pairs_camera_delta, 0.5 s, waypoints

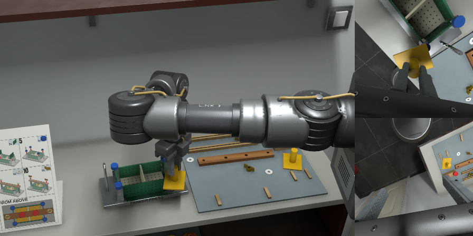R 609 -145 1237, 1 81 59, -100 0 2, 110. L -9 150 1368, 1 81 59, 63 -47 62, 20. Base. Camera 1066, -1 -81 -59

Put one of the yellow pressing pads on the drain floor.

R: position x=+0 y=+0 z=+0 | L: position x=-123 y=-16 z=+29 rotation rx=+0.0 ry=-12.9 rz=-8.8 grip=-20 | base forward=+0 left=+0 turn_left=+0.0
